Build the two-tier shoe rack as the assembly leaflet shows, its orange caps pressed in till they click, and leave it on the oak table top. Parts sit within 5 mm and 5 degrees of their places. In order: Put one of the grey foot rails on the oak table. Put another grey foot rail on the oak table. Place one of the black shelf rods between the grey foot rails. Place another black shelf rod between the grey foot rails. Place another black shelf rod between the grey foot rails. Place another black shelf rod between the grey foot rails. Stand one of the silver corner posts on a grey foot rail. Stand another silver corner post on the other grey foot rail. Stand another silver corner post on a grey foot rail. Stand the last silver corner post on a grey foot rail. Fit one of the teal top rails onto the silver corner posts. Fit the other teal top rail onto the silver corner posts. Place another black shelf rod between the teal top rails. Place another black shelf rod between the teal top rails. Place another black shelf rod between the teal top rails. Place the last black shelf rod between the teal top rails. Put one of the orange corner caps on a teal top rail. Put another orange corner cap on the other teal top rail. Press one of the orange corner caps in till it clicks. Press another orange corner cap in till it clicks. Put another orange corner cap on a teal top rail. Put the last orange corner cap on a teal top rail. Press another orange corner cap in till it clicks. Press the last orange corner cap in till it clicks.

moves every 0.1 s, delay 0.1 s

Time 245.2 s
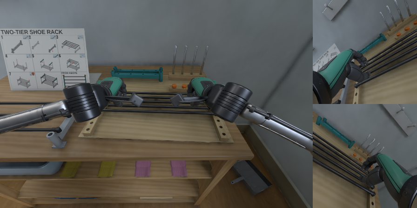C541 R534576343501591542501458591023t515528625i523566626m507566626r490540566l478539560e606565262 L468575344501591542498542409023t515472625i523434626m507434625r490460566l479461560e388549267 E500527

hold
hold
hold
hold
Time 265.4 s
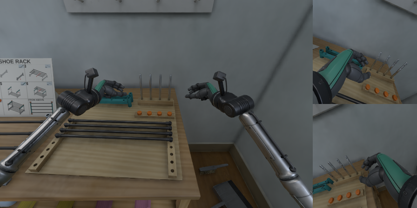C536 R538578374430549552553487584026t515527625i524567626m506568626r490541566l478539559e588594256 L463575376572548550551513415025t515473625i524433625m507433625r490460566l479461559e402585260 E500527

R497517520505510516500 L500513521505490485500
R496518521505510515500 L501513522505490485500
R490517525504509514500e465506508 L507512527505491486500
R484514529504508512500e469498516 L514511530504492488500
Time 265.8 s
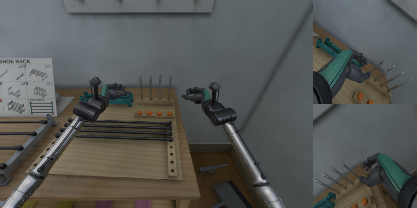C536 R537585383429528564566495575026t515527625i524567626m506568626r490541566l478539559e573600255 L463579385573528563564506423025t515473625i524433625m507433625r490460566l479461559e416594260 E500527

R480508527503505507500e475493519 L519506528502495492500
R480503521 L519502522
R487499512 L512498512
hold
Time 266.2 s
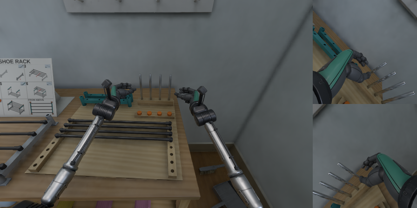C536 R530589394431518570571500570026t515527625i524567626m506568626r490541566l478539559e562598262 L470582396571517568569500428025t515473625i524433625m507433625r490460566l479461559e432596266 E500527

L500499500
hold
hold
hold
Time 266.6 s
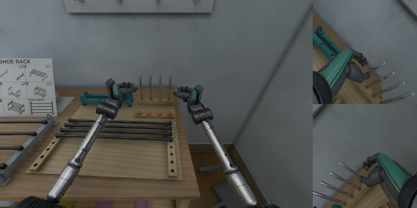C536 R529589395431518570572499570026t515527625i524567626m506568626r490541566l478539559e561598263 L471582398571517569570500428025t515473625i524433625m507433625r490460566l479461559e433595267 E500527

R493499506 L507500506500499500500
R487498511499499501500 L513500511
R485498514 L516501514
R487499513t500504500i500497500m500496500 L514501513t500497500i500502500m500503500
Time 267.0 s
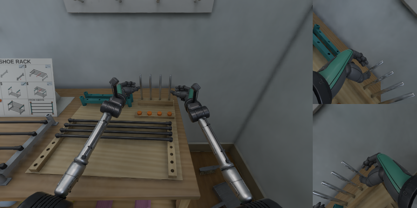C536 R525589399431518570571501570026t515527625i524567626m506568626r490541566l478539559e558596267 L475583401570517569570500429025t515473625i524433625m507433625r490460566l479461559e438593270 E500527

R488499511t500506500i500494500m500494500 L512500511t500494500i500505500m500505500
R491499509m500494500 L509499509m500505500
R494499505t500505500i500494500m500494500 L505500506t500495500i500505500m500505500
Rt500505500i500494500m500494500 L502499502t500495500i500505500m500505500
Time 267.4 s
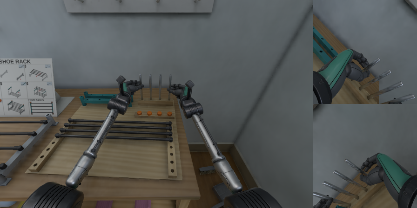C536 R521588403430518570571501571013t515533625i524561626m506561626r490541566l478539559e554593270 L480583405570517569570500429014t515467625i524438625m507438625r490460566l479461559e443591274 E500527

R500500500t500505500i500494500m500494500 Lt500495500i500505500m500505500
Rt500500499i500494499m500499499 Lt500495500i500505500m500506500
Rt500507498i499497499m500496498 Lt500498499i500501499m500502499
Rt501515495i499495498m500494497r500500497l501500498 Lt501491497i499503499m499504498r500500499l500500499
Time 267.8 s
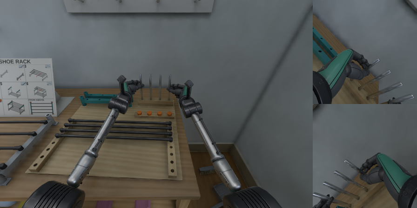C536 R521588403431518570571501570009t515533625i524556626m506557626r490541566l478539559e553593270 L480583405570517569570500429009t515466625i524442626m507442626r490460566l479461559e443591274 E500527

Rt502520493i498493497m500492496 Lt501484494i499505497m499506496r500500497l500500497
Rr500500497l501500497 Lt502481493i498508497m499508496
R500498500i498491497m499491496r500500497 L500498500t502483494r500500497l501500497
R500489500l501500498 L500489500m499509496r500500497e495498503
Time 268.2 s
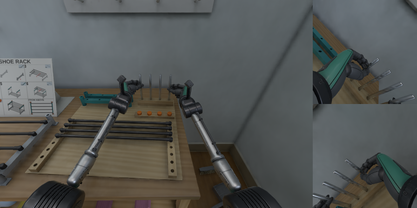C536 R521589403431518570571501570007t515536624i524557626m507557625r490541562l479539557e553593270 L480583405570517569570500429006t515463624i523442625m506442625r490460563l479461557e443591274 E500527

R500478499r500500497l500500498 L501478500r500500497l501499498e493495505
R500471499e508495505 L501471499r500500497l500500498e490492507
R499470499i498491496r500501497l500500498e513492508 L500470499e487490508
R500471498e515492508 L497472497t502483494r500499497l500500498e483491507
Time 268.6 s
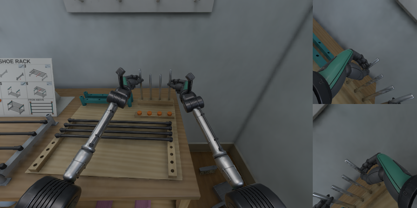C536 R521580403431518570571501570006t515536624i524557626m506557625r490540559l479540554e555592272 L480574405570517569570500429006t515464624i523442625m506442625r491460559l479460554e441589276 E500527

R499474495r499501498l500501498e516494505 L494474494e483494504
R497480486e518499499 L484480485e478502494
R494487476e522505492 L473487475t501483494r499499499l500499499e470508484
R492494468t502517494r500501499l500501499e521510486 L464494467e463512475
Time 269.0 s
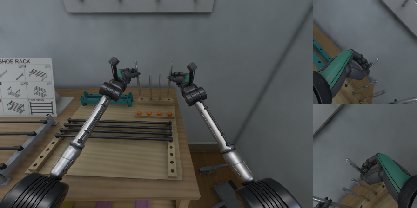C536 R519570397431518570571501570006t515536624i523557625m506557625r490541557l478541552e564590272 L473564399570517569570500429006t515464624i523442625m506442625r490459557l479460552e430588274 E500527

R491497464501500500500e514514482 L460497463e459512470
R491499463e507516478 L458498462r500499499l500499499e458509466
R491499463e503516478 L458499461e458505464
R491498463500500500500e502514478 L458498461e459500461
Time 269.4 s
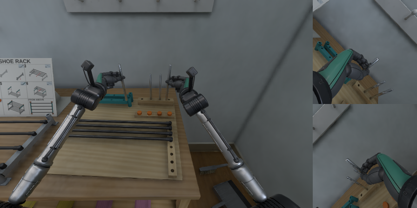C536 R516569382431518570571500570006t515536624i523557625m506557625r490542556l478541551e568596264 L456563384570517569570500429006t515464624i523442625m506442625r490458556l478458551e413592261 E500527

R491499464e501513479 L459499463e460496461
R493498470e500510482 L466498469
R495500478e500508486 L475499477500501500500
R498500489e500504493 L486499487
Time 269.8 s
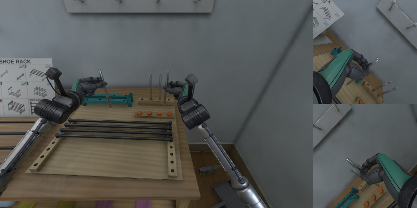C536 R513569370431518570572500570006t515536624i523557625m506557625r490542556l478541551e568601256 L442563371570517569570500429006t515464624i523442625m506442625r490458556l478458551e399590248 E500527

Re500502498
hold
hold
hold
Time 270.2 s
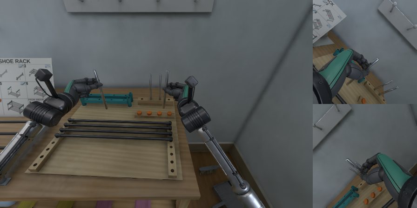C536 R512569369431518570571500570006t515536624i523557625m506557625r490542556l478541551e568601255 L441563370571517569570500428006t515464624i523442625m506442625r490458556l478458551e397589246 E500527

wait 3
B500501500
B500504500
B499508500
B498513500
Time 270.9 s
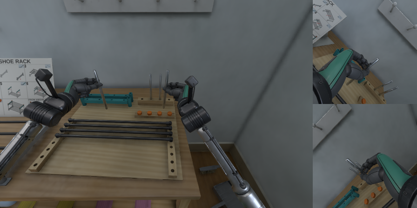C536 R512569369431518570571500570006t515536624i523557625m506557625r490542556l478541551e568601255 L441563370570517569570500428006t515464624i523442625m506442625r490458556l478458551e397589246 E500527

R498499499 B498517500
R498499499501501499500 B497521500
B497525500
R499500500500500500500 B496529500
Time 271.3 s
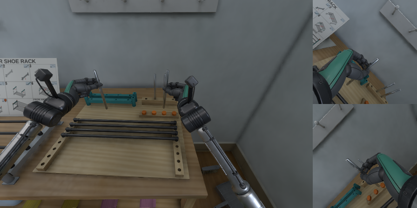C536 R512568369431518571572500570006t515536624i523557625m506557625r490542556l478541551e568601255 L441563370570517569570500428006t515464624i523442625m506442625r490458556l478458551e397589246 E500527

Lt500483494m500508496r500499500 B496533500
B495537500
B495541500
B495544500
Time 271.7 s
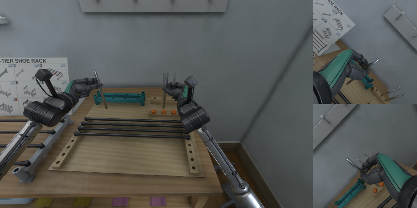C536 R512569369431518571572500570006t515536624i523557625m506557625r490542556l478541551e565601255 L441563370570517569570500428006t514464624i523442625m506442625r490457556l478458551e395589246 E500527

B495547500
B494549500
Rt501517494r500501499 B493552500
R500499499 B493554500
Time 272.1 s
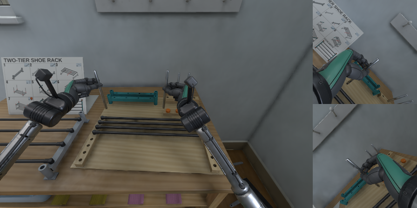C536 R512569369431518571572500570006t515536624i523557625m506557625r490542556l478541551e568601255 L441563370570517569570500428006t514464624i523442625m506442625r490457556l478458551e397589246 E500527

B493557500
B493559500
B493560500
B493561500
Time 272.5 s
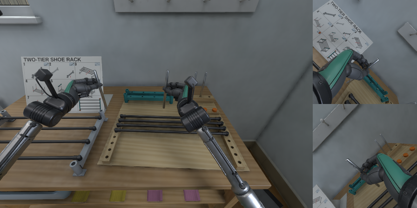C536 R512569369431518571572500570006t515536624i523557625m506557625r490543556l478541551e568601255 L441563370570517569570500428006t514464624i523442625m506442625r490457556l478458551e397589246 E500527

B492562500
B492563499
B492563500
B493563500
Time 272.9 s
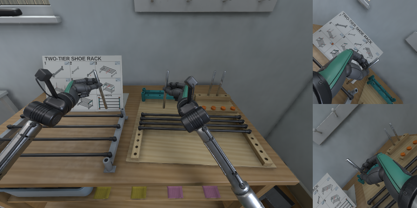C536 R512569369431518571572500570006t515536624i523557625m506557625r490543556l478541551e568601255 L441563370570517569570500428006t514463624i523442625m506442625r490457556l478458551e397589246 E500527

B492563500
B492562500
B492561500
B493560500
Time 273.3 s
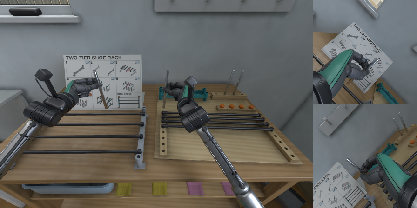C536 R512569369431518571572500570006t515536624i523557625m506557625r490543556l478541551e565601255 L441563370570517569570500428006t514463624i523442625m506442625r490457556l478458551e394589245 E500527

B493558500
B493556500
B494554500
B494552500
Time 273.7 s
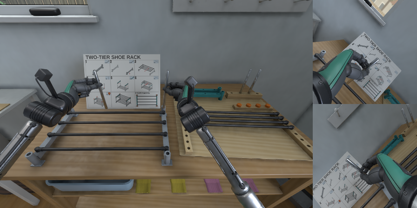C536 R512569369431518571572500570006t515536624i523557625m506557625r490543556l478541551e565601255 L441563370570517569570500428006t514463624i523442625m506442625r490457556l478458551e395589245 E500527

B494550500
B494547500
B495543500
B495540500
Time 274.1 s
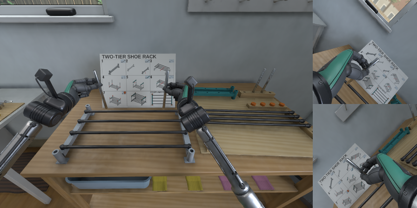C536 R512569369431518571572500570006t515536624i523557625m506557625r490543556l478541551e566601255 L441563370571517569570500428006t514463624i523442625m506442625r490457556l478458551e396589246 E500527

B495536500
B496533500
B497529500
B497525500
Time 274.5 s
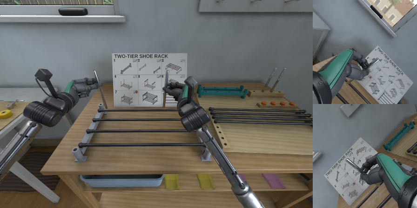C536 R512568369431518571572500570006t515536624i523557625m506557625r490543556l478541551e566601255 L441563370571517569570500428006t514463624i523442625m506442625r490457556l478458551e396589246 E500527

B497520500
B498516500
B499512500
B499508500
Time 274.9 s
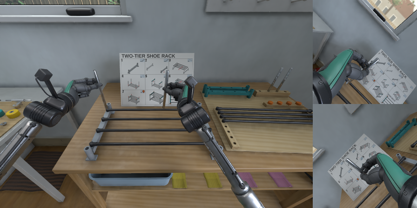C536 R512568369431518571572500570006t515536624i523557625m506557625r490543556l478541551e567601256 L441563370571517569570500428006t514463624i523442625m506442625r490457556l478458551e397589246 E500527

hold
hold
hold
hold
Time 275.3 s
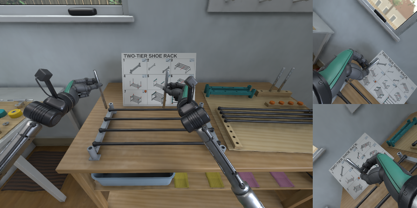C536 R512569369431518571572500570006t515536624i523557625m506557625r490543556l478541551e568601255 L441563370571517569570500428006t514463624i523442625m506442625r490457556l478458551e397589246 E500527

hold
hold
R513500504 L499502512
R527501509499500499500 L499504525500500501500
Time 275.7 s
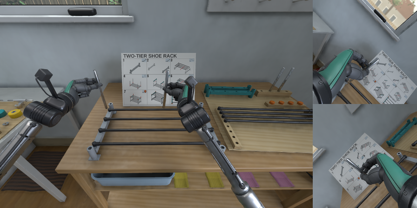C536 R513569369431518570572500570006t515536624i523557625m506557625r490543556l478541551e569601255 L441563370571517569570500428006t514464624i523442625m506442625r490457556l478458551e398589247 E500527

R540502515 L499505536
R546502517499500499500e532488503 L499506538499500501500
R549502518499500499500e535485503 L498509529
R549501517499500498500e534484502 L499509517
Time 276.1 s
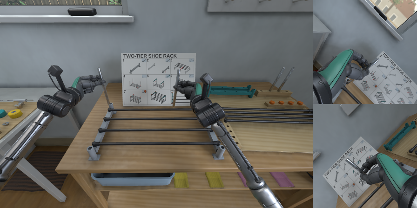C536 R527569374432520570572500570006t515536624i523557625m506557625r490543556l478541551e577598256 L440565383571518569570501428006t514463624i523442625m506442625r490457556l478458551e401587256 E500527

R549500517e531483502 L499506506
R549501517499500499500e529481502
R548501517499500499500e527480502
R544502515499500498500e523481502 L500500500
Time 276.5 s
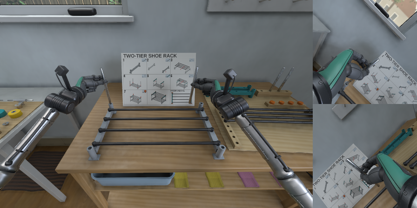C536 R547570382432522570572499570006t515536624i523557625m506557625r490543556l478541551e591591257 L440568388570518569570501428006t514463624i523442625m506442625r490457556l478458551e403587259 E500527

R532505511e516487501
R519507506
R508506502
hold
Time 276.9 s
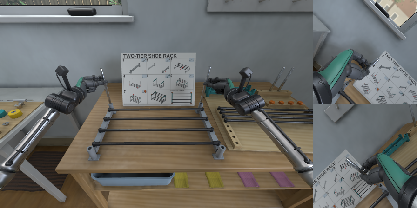C536 R562572386432523570571499570006t515536624i523557625m506557625r490543556l478541551e598585257 L440568388570519569570501428006t514463624i523442625m506442625r490457556l478458551e403587259 E500527

hold
R499499500 L500499500500500501500
hold
Rt500517494i499491497m500492497
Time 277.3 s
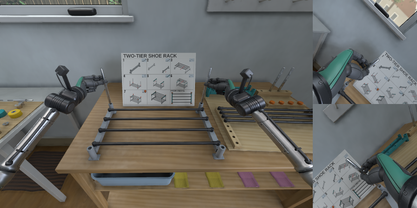C536 R562573386432523570572499570006t515536624i523557625m506557625r490543556l478541551e598585257 L440567388570519569570501428006t514463624i523442625m506442625r490457556l478458551e403587259 E500527

Lt502484494m500509496
hold
L500500499
R501501500499500500500 L501502499500500499500
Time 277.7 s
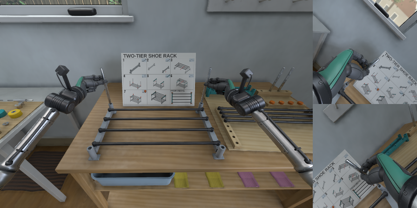C536 R562573386432523570572499570006t514536624i524557625m507557626r490543556l478541551e598585257 L440568388570519569570501428006t515464624i523442625m507442625r490457556l478458551e403586259 E500527

R501503500 L501505499
R501504500499500500500 L500506500
R500504499 L500505500
R500504500t502517495m499491496
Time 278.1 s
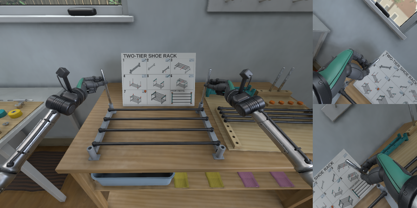C536 R562574387432524569572500570006t514536624i524557625m507557626r490543556l478541551e598585257 L440569388570518569570501428006t516463624i523442625m507442625r490457556l478458551e403587259 E500527

R500504500 L500504500
hold
hold
hold
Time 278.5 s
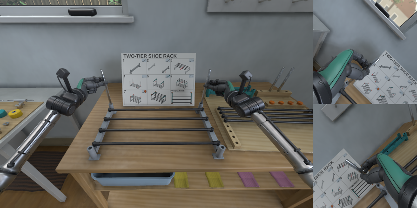C536 R562575387432524570571499570006t515536625i524557626m506557626r490543556l478541551e598586257 L440569388570518569570501428006t516463624i523442625m507442625r490457556l478458551e403587259 E500527

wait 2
R500502502499500501500 L501501501498500501500t499484494
R500501502498500501500 L502499501498500502500
R501500502497500501500 L502496501
R501500502 L502494500
